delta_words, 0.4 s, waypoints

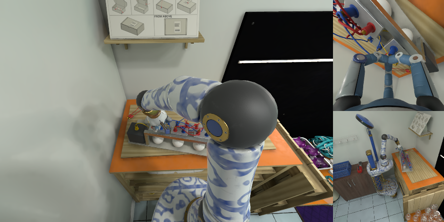R -26 543 437, 17 93 33, -98 18 0, 0, tips 0 -7 133, 4 4 133, -7 4 134. Base. Head -3 46. Camera 1597, 0 72 70, 100 0 0

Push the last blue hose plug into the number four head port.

R up 3 tipaway 0 open 24t500487500i514507500m490505499 B500500500 E500501
